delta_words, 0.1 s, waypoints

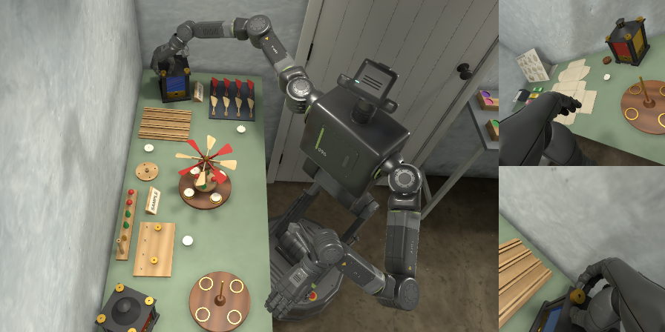R -228 1345 1414, 1 100 0, -98 1 -18, 27, tips 14 26 124, 24 68 125, 6 68 125, -10 41 63, -22 39 57. L 223 1234 434, 0 100 0, 74 0 67, 96, tips 15 12 123, 21 -106 124, 4 -106 125, -13 -107 122, -28 -104 102. Base. Camera 1521, 8 81 57, 99 -10 0

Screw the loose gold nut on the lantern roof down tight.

R right 0 ccw 12 tipleft 1 close 4t501503500i500497500m500496500r501500503l501500503 L near 1 tipaway 0 B500500500
